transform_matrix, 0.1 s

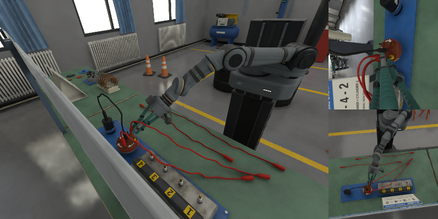R 689 -269 137, 72 -35 -60, -64 -67 -38, 20. Base. Camera 938 231 619, -55 -61 -57, -71 70 -7
matrix: 0.266 -0.638 0.723 0.689 -0.655 -0.670 -0.350 -0.269 0.707 -0.381 -0.596 0.137; gripper: 0.020
base: 0.000 0.000 0.000

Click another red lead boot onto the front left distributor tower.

matrix: 0.276 -0.652 0.706 0.689 -0.673 -0.655 -0.342 -0.269 0.686 -0.380 -0.620 0.137; gripper: 0.000
